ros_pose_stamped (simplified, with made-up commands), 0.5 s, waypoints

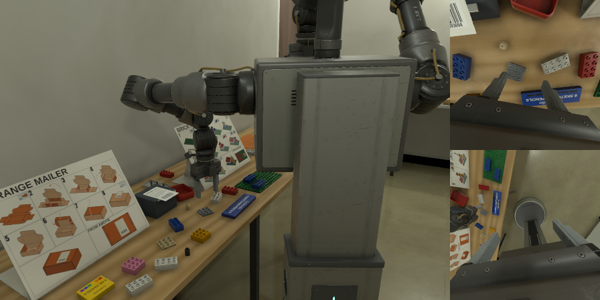R 317 5 485, 0 0 -100, 0 -100 0, 110. L 330 349 75, 0 -1 -100, 68 -74 0, 71. Base. Camera -822 207 633, 95 6 -32, 5 -100 -3
right_pose: {position: {x: 0.3172, y: 0.0053, z: 0.4851}, orientation: {x: -1.000, y: 0.001, z: 0.000, w: 0.000}}
right_gripper: {position: 0.1100}
left_pose: {position: {x: 0.3302, y: 0.3490, z: 0.0751}, orientation: {x: 0.932, y: 0.363, z: -0.002, w: 0.003}}
left_gripper: {position: 0.0713}
base: {forward: 0.0000, left: 0.0000, turn_left: 0.000}

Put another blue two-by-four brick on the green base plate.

right_pose: {position: {x: 0.3171, y: 0.0056, z: 0.4851}, orientation: {x: -1.000, y: 0.001, z: 0.000, w: 0.000}}
left_pose: {position: {x: 0.1865, y: 0.4407, z: 0.0579}, orientation: {x: 0.957, y: 0.291, z: -0.001, w: 0.000}}
